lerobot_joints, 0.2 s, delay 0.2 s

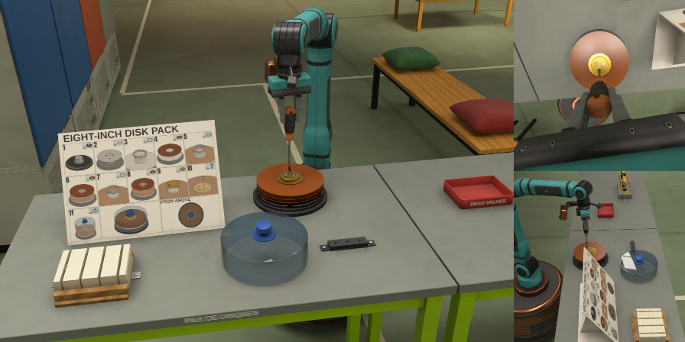R joints 4 -7 91 0 96 150, 570 -41 253, -1 0 -100, 43 -90 0, 31. Base. Camera 1937 139 814, -87 -18 -47, -18 98 -3
{"j1.pos": 4.5, "j2.pos": -7.2, "j3.pos": 91.1, "j4.pos": -0.2, "j5.pos": 96.5, "j6.pos": 150.3, "grip.pos": 28, "forward.pos": 0.0, "left.pos": 0.0, "turn_left.pos": 0.0}

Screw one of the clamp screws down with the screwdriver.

{"j1.pos": 4.2, "j2.pos": -7.4, "j3.pos": 91.0, "j4.pos": -0.6, "j5.pos": 96.3, "j6.pos": 92.1, "grip.pos": 19, "forward.pos": -0.1, "left.pos": -0.1, "turn_left.pos": 0.0}
